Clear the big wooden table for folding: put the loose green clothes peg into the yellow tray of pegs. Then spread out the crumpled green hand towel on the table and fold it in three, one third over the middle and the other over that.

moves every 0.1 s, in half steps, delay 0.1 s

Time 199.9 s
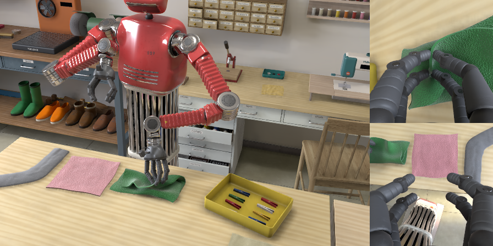C529 R410702661490582444402500517049t518467646i518532647m482533647r482467647e347693713 L477759587510587451425539553000t518509647i518493648m482490647r482507648e549696636

L503482494526526499500
L505482493527526497500
L505486493527526497500
L505488491527528497500m500541471
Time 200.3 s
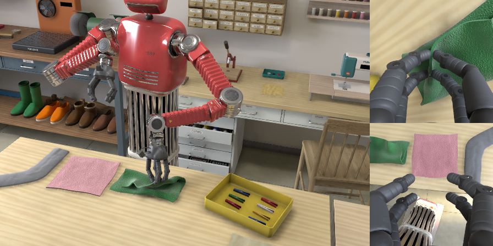C529 R410702661490582444402500517049t518467646i518532647m482533647r482467647e347693712 L477756585504595469439527575000t519509647i518493648m482490647r482507647e551689633

L505490491527528497500
L503490490523530497500
L503492490521530494500
L503492488521530494500
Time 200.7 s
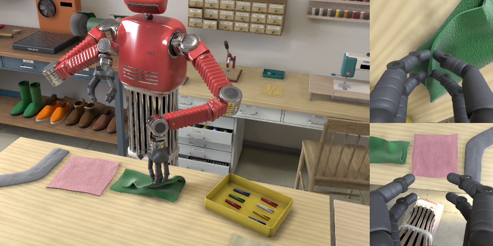C529 R410702661490582444402500517049t518467646i518532647m482533647r482467647e347693712 L478754584502599484456515588000t519509647i518493648m482490647r482507647e550687632

L503496490521530494500
L503496488521532494500
L503498490521532494500
L503498488521530494500
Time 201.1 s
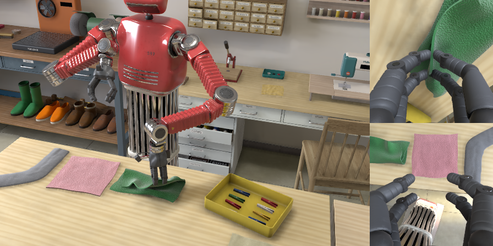C529 R410702661490582444402500517049t518467646i518532647m482533647r482467647e347693712 L478754581504600499478502598000t519509647i518493648m482491647r482507647e544686629

L501500490519530494500
L501500490519532494500
L503500492521530496500
L503500492520530498500
